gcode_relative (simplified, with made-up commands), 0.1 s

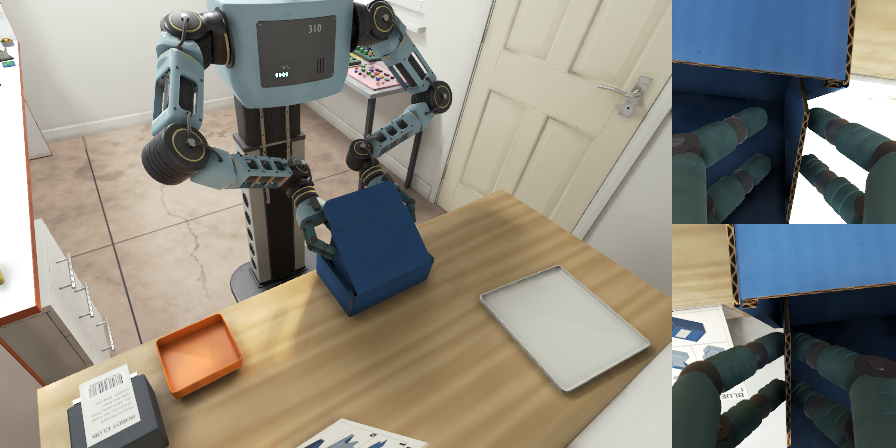R 440 -75 896, 91 1 -41, 3 100 9, 0, tips 19 -4 129, 19 8 129, -19 8 129, -19 -4 129. L 436 131 896, 91 5 -41, -9 99 -9, 23, tips 19 21 131, 19 -19 131, -19 -17 131, -19 18 131. Base. Camera 951 -404 1513, -63 41 -66, 50 86 5

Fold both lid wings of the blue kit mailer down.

T1 G91 G1 X0.0 Y0.0 Z0.0 A0.0 B0.0 C0.0 S0.4
T2 G91 G1 X-4.1 Y-0.3 Z1.8 A0.0 B0.0 C0.0 S20.2
T2 M100 (thumb) 0.0 -3.3 0.0
